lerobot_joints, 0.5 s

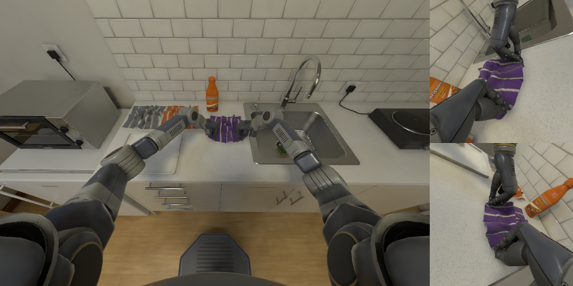R joints 28 54 -58 53 67 -60 -43, 630 -146 926, 0 0 -100, 62 78 0, 0, tips 14 40 125, 25 49 125, 5 50 125, -10 40 60, -21 40 54. L joints 11 61 -69 45 72 -50 -28, 642 14 925, 0 0 -100, -62 79 0, 0, tips 14 -45 125, 23 -47 125, 6 -47 126, -10 -40 62, -21 -40 56. Torso joints 686. Base. Head 0 52. Camera 109 0 1540, 62 0 -78, 0 -100 0
{"right_j1.pos": 27.7, "right_j2.pos": 54.0, "right_j3.pos": -57.7, "right_j4.pos": 53.3, "right_j5.pos": 67.3, "right_j6.pos": -60.4, "right_j7.pos": -42.9, "right_grip.pos": 0, "right_thumb_x.pos": 13.7, "right_thumb_y.pos": 40.0, "right_thumb_z.pos": 125.2, "right_index_x.pos": 24.6, "right_index_y.pos": 48.6, "right_index_z.pos": 125.2, "right_middle_x.pos": 5.1, "right_middle_y.pos": 49.7, "right_middle_z.pos": 125.4, "right_ring_x.pos": -9.7, "right_ring_y.pos": 40.3, "right_ring_z.pos": 59.9, "right_little_x.pos": -21.3, "right_little_y.pos": 39.9, "right_little_z.pos": 54.4, "left_j1.pos": 11.1, "left_j2.pos": 61.4, "left_j3.pos": -68.7, "left_j4.pos": 45.1, "left_j5.pos": 72.0, "left_j6.pos": -49.6, "left_j7.pos": -28.3, "left_grip.pos": 0, "left_thumb_x.pos": 14.4, "left_thumb_y.pos": -44.8, "left_thumb_z.pos": 124.9, "left_index_x.pos": 23.0, "left_index_y.pos": -46.8, "left_index_z.pos": 124.5, "left_middle_x.pos": 5.8, "left_middle_y.pos": -47.2, "left_middle_z.pos": 125.7, "left_ring_x.pos": -9.9, "left_ring_y.pos": -40.0, "left_ring_z.pos": 61.7, "left_little_x.pos": -20.9, "left_little_y.pos": -39.7, "left_little_z.pos": 56.1, "t1.pos": 685.8, "forward.pos": 0.0, "left.pos": 0.0, "turn_left.pos": 0.0, "pan.pos": -0.1, "tilt.pos": 51.5}

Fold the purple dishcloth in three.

{"right_j1.pos": 27.9, "right_j2.pos": 54.2, "right_j3.pos": -57.6, "right_j4.pos": 54.0, "right_j5.pos": 67.1, "right_j6.pos": -61.1, "right_j7.pos": -42.4, "right_grip.pos": 0, "right_thumb_x.pos": 18.4, "right_thumb_y.pos": 72.2, "right_thumb_z.pos": 109.9, "right_index_x.pos": 18.8, "right_index_y.pos": 34.0, "right_index_z.pos": 118.7, "right_middle_x.pos": 4.2, "right_middle_y.pos": 36.7, "right_middle_z.pos": 117.5, "right_ring_x.pos": -9.7, "right_ring_y.pos": 41.3, "right_ring_z.pos": 56.9, "right_little_x.pos": -21.4, "right_little_y.pos": 41.2, "right_little_z.pos": 51.8, "left_j1.pos": 11.8, "left_j2.pos": 61.6, "left_j3.pos": -68.8, "left_j4.pos": 46.3, "left_j5.pos": 71.7, "left_j6.pos": -50.3, "left_j7.pos": -27.6, "left_grip.pos": 0, "left_thumb_x.pos": 18.6, "left_thumb_y.pos": -74.6, "left_thumb_z.pos": 111.2, "left_index_x.pos": 18.9, "left_index_y.pos": -33.4, "left_index_z.pos": 118.5, "left_middle_x.pos": 4.4, "left_middle_y.pos": -32.9, "left_middle_z.pos": 117.0, "left_ring_x.pos": -9.8, "left_ring_y.pos": -40.9, "left_ring_z.pos": 57.1, "left_little_x.pos": -21.2, "left_little_y.pos": -40.9, "left_little_z.pos": 52.0, "t1.pos": 685.6, "forward.pos": 0.0, "left.pos": 0.2, "turn_left.pos": 0.0, "pan.pos": -0.1, "tilt.pos": 51.5}
